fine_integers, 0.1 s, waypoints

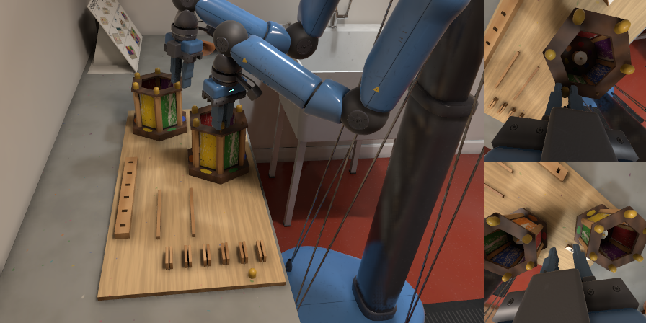R 525 -215 221, 10 0 -99, 70 -71 7, 30. L 431 -38 189, 7 -12 -99, -86 -51 0, 16. Base. Camera 521 884 726, -13 -81 -58, -99 13 4
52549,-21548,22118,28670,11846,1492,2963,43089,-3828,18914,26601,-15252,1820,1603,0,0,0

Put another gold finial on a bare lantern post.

52561,-21536,22120,28669,11846,1492,2963,43085,-3751,17895,26612,-15257,1847,0,66,-59,-1
